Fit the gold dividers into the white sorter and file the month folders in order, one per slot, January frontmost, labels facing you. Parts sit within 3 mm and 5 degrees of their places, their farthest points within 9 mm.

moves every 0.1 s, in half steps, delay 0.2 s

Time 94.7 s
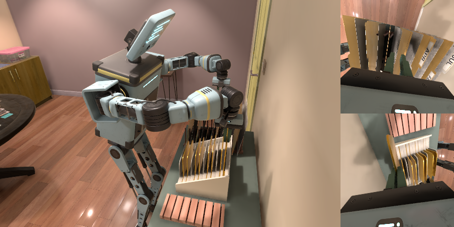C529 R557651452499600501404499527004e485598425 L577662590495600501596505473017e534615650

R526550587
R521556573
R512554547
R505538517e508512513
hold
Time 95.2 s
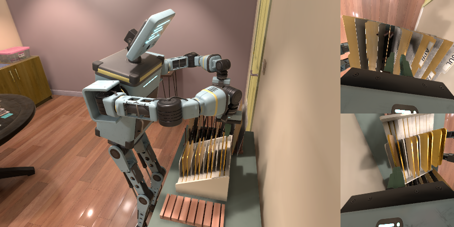C529 R564663477499600501404499527000e496604440 L577662590495600501596505473017e534615650

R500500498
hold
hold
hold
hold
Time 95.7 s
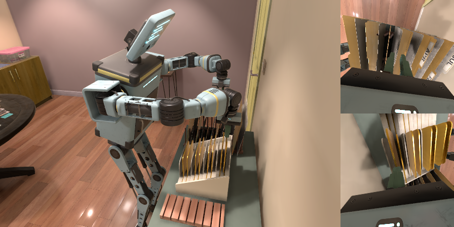C529 R565666480499600501404499527000e497605442 L577663590495600501596505473017e534615650

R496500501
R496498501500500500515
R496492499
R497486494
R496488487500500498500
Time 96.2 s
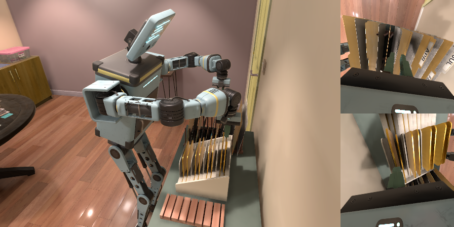C529 R564666480499600501404499527000e497605441 L577662590495600501596505473017e534615650

R493496481
R494500487
hold
hold
hold
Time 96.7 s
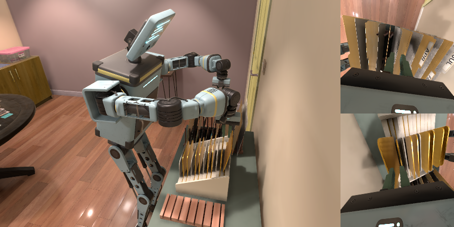C529 R563664477500600501404500527015e495604438 L577662590495600501596505473017e534615650

R514502498501500506500
R527504493502500512500
R533504492505500517500
R533500492505500517500
R526502495504500513500
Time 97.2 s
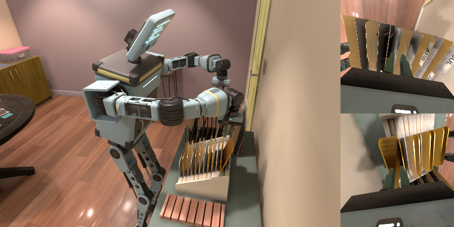C529 R566664476496600502404496527015e498605443 L577662590495600501596505473017e534615650

R514510498
R506520497
R500528498
R496532501500500500500
R492530501
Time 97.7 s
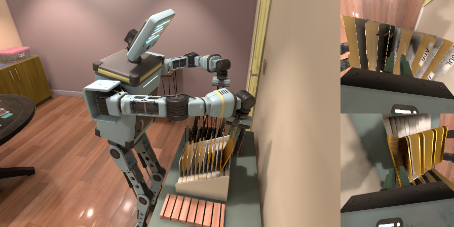C529 R571666475486599505405485526015e503608456 L577662590495600501596505473017e534615650

R488518502
R482506503
R481500506
R481498506
R487498504
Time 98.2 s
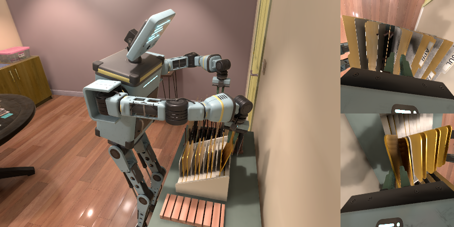C529 R568672475486599505405485526015e502611451 L577662590495600501596505473017e534615650

R494498501
hold
R500500500500500500485
hold
hold
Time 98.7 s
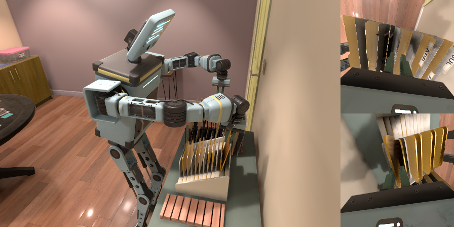C529 R565672476486599505405485526015e500610448 L577662590495600501596505473017e534615650

hold
R500500500
R500494502
R501484504499500496500
R499480508496500491500
R496486513495500483500
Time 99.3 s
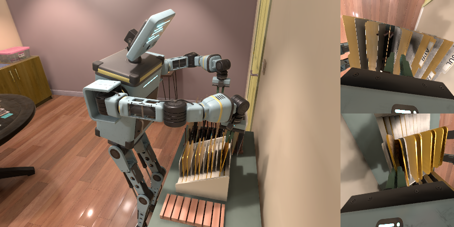C529 R565672476486599505405485526004e500610448 L577663590495600501596505473017e534615650

R495494515495500483500
R494494513498500486500
R497496509499500492500
hold
hold
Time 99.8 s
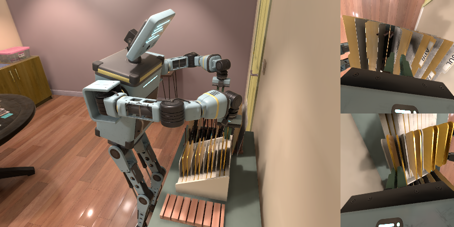C529 R565668479499600501404499527004e497606442 L577662590495600501596505473017e534615650

hold
hold
R502504500
R504508499
R504510499
R504510499
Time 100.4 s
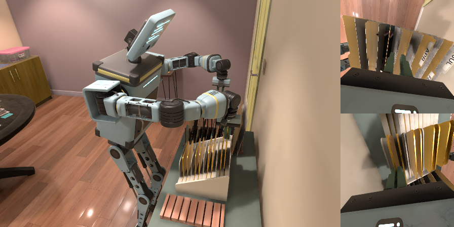C529 R565669480500600501404500527004e497606441 L577662590495600501596505473017e534615650

R504510499
R502510500
R500510500
R500510500
R500510500
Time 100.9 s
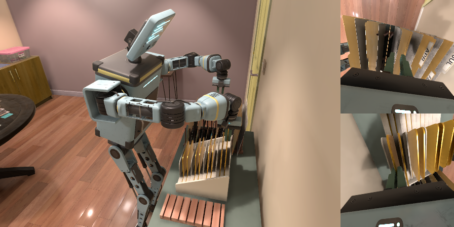C529 R566672480500600501404500527004e498608442 L577662590495600501596505473017e534615650

R500512500
R498512500
R498512500
R500510500
R500512500
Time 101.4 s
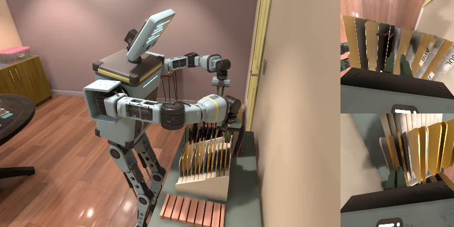C529 R566675480501600501404500527004e498610442 L577663590495600501596505473017e534615650

R500512500
R498512500
R498514500
hold
R500516500
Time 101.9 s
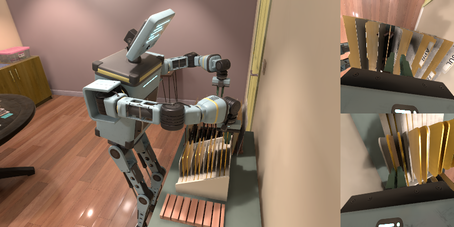C529 R565676480501600501404501527004e498611442 L577662590495600501596505473017e534615650

hold
hold
L502510502500498500500
L503522504502498500500
R498514500500500500500 L503534504502498502500
L502536500
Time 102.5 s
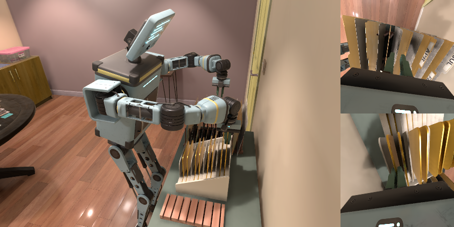C529 R566677480501600501404500527004e498611442 L577663590495600501596505474017e534615650

R500508500 L500532500
R500502500 L500520500
R500500500 L500508500
hold
R500502500500500500510 L500500500500500500483
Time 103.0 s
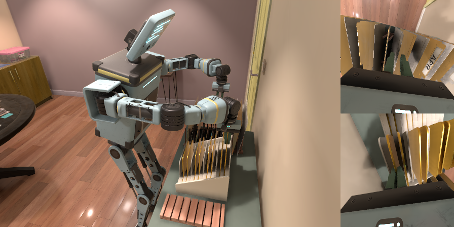C529 R565677480501600501404500527004e498611442 L577672591494600503597506475017e534618650

R500502500500500500505 L500500500
hold
R500500500
hold
hold
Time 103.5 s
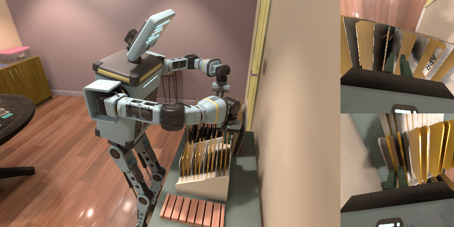C529 R566677480501600501404500527007e498611442 L577672591494600503597506475017e534618650

hold
hold
R500498500 L502498500
R500490500 L500480502
R498476498 L501456504
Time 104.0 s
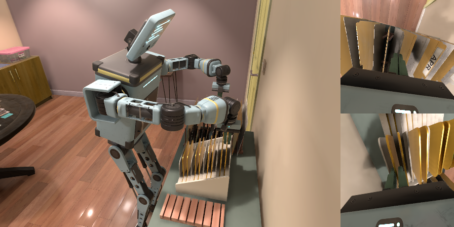C529 R565677480501600501404500527007e498611442 L577672591494600503597506475001e534618650

R488452488 L501430506
R475438474500500500540 L501410506
R456450449500500500540 L499400506
R439472432500500502540 L499394506e507462493
R433484423500500502529 L500392502502498500500e508452488
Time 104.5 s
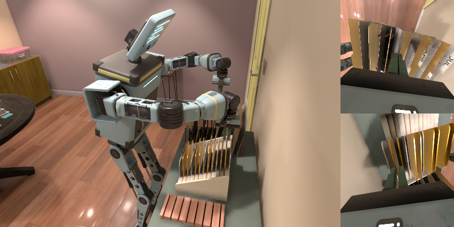C529 R563667477501600501404501527007e495606438 L577657592494600502597506474001e534614650

R431488421 L499392494e509442484
R431490423500500500500 L494398479e510430476
R429492423 L489402463e510424468
R431488423 L485406448e509420460
R429494423 L479416439502500500500e506416452
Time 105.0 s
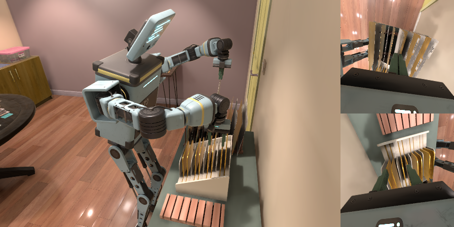C529 R545662457501600501404500527050e478602417 L577629590494600502597506475001e536600646

R431490423 L473422432e499412449
R431488423 L467428427e493414448
R431492423 L454446427e488422453
R431488423e455496486 L440458425e482432458
R431488423 L428476426e487450462
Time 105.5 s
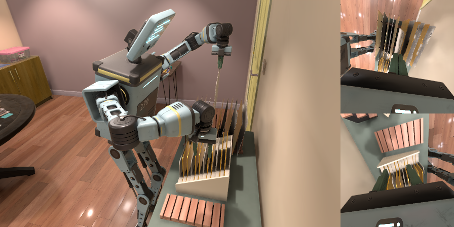C529 R526659435501600501404501527050e455602403 L570605573495600503597506475001e537577633

R430494425502500500500 L426494426e497468458
R436486426 L425488424
R439492434 L425494422
R454494449 L430498417
R472496466 L434502414e496472432
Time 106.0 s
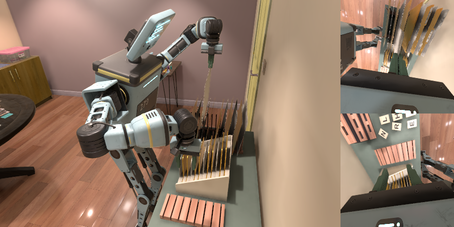C529 R508656414501600501404501527050e431603397 L552598551495600503597505474001e534563621

R487498484 L438506414e492472424
L440510413
L445524422
R502500500 L451538434
L460564458
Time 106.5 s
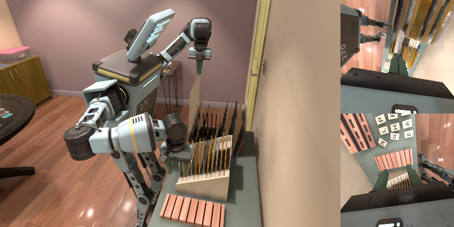C529 R501655406501600501404501527050e423604397 L534599528495600502596506474001e533557602

L469588483
L478600502
L486596511e521528502
L492576510e515518503
L495550505
